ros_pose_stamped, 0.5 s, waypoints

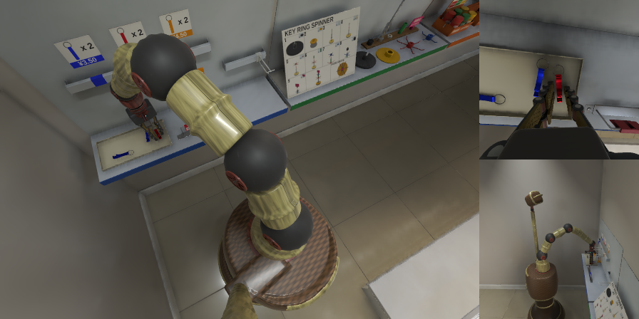R 675 119 24, 0 -5 -100, -4 -100 5, 22. Base. Camera 29 155 825, 35 -28 -89, -61 -79 0
pose: {position: {x: 0.6747, y: 0.1190, z: 0.0241}, orientation: {x: 0.999, y: -0.022, z: 0.000, w: 0.026}}
gripper: {position: 0.0223}
base: {forward: 0.0000, left: 0.0000, turn_left: 0.000}

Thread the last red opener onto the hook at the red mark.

pose: {position: {x: 0.6747, y: 0.1187, z: 0.0233}, orientation: {x: 0.999, y: -0.023, z: -0.001, w: 0.025}}
gripper: {position: 0.0003}
base: {forward: 0.0005, left: 0.0003, turn_left: 0.000}
